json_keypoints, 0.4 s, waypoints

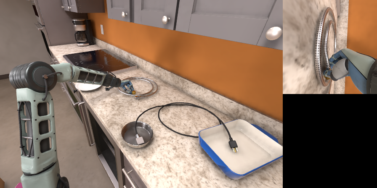R 933 -259 15, -8 -71 -70, 97 -22 11, 11, tips 13 27 104, 20 50 105, 5 51 105, -9 34 51, -17 33 47. Camera 70 -448 550, 84 11 -53, 15 -99 2
{"arm": {"points": [942.7, -173.4, 98.7, 918.1, -255.4, 13.2, 947.7, -262.0, 16.6], "thumb": [13.0, 27.3, 103.9], "index": [19.6, 49.9, 105.3], "middle": [4.9, 51.0, 105.5], "ring": [-8.6, 33.7, 51.5], "little": [-17.4, 32.8, 46.5]}}

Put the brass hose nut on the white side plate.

{"arm": {"points": [944.2, -165.9, 117.5, 923.9, -248.8, 32.6, 943.2, -253.4, 34.8], "thumb": [14.1, 42.1, 99.0], "index": [18.7, 41.9, 102.3], "middle": [4.4, 41.8, 102.2], "ring": [-8.5, 34.6, 48.3], "little": [-17.8, 33.8, 43.3]}}
